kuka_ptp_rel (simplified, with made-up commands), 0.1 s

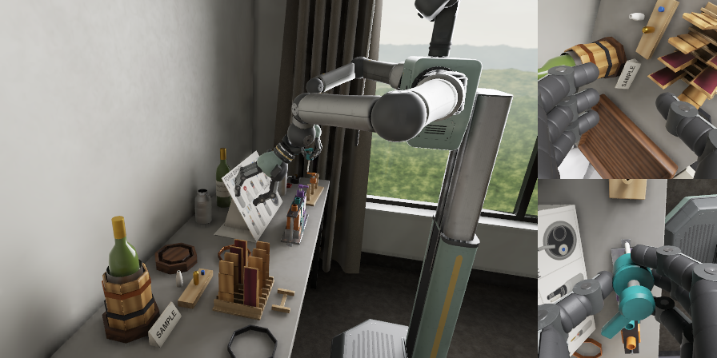R joints 100 56 -114 111 -73 -1 -37, 476 -307 1065, 1 0 -100, -100 -1 -1, 27, tips 0 -19 144, 23 12 144, 0 26 147, -23 11 144. L joints 85 72 -92 121 -66 -39 153, 565 381 1132, 59 18 -79, -73 -30 -61, 48, tips 0 34 145, 23 -32 147, 0 -32 147, -23 -32 147. Torso joints 915. Base. Camera 299 1258 1533, 21 -91 -36, -97 -24 3

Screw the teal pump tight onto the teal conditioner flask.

R: PTP_REL {A1 1.11, A2 -3.16, A3 -0.60, A4 0.73, A5 0.75, A6 0.80, A7 -7.74}
R: GRIP(12.6)
L: PTP_REL {A1 0.08, A2 -0.03, A3 0.04, A4 0.01, A5 -0.15, A6 0.06, A7 0.09}
L: GRIP(47.6)
